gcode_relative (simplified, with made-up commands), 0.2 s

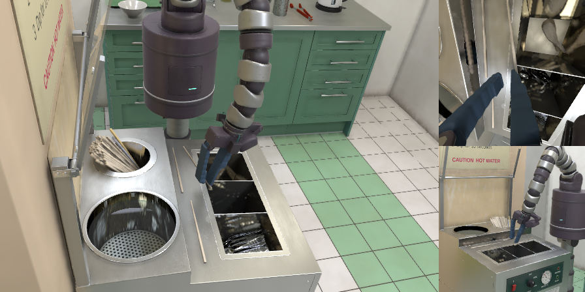R 552 15 309, 6 -33 -94, -26 90 -34, 22. Camera 1455 -234 1153, -76 23 -60, 22 97 9

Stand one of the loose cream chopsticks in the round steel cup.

G91 G1 X5.1 Y22.9 Z-3.8 A-6.0 B-1.4 C0.6 S22.0
